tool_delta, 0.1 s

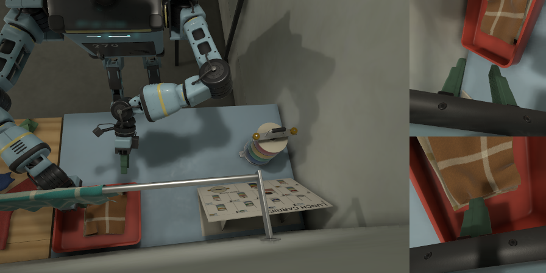R -347 1021 112, 17 95 -26, 8 -28 -96, 0. L -187 905 226, -3 64 -77, -7 76 64, 36. Base. Camera 1106, 9 93 36, 99 -10 0

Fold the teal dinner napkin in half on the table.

R492494470485500498501 L500500500
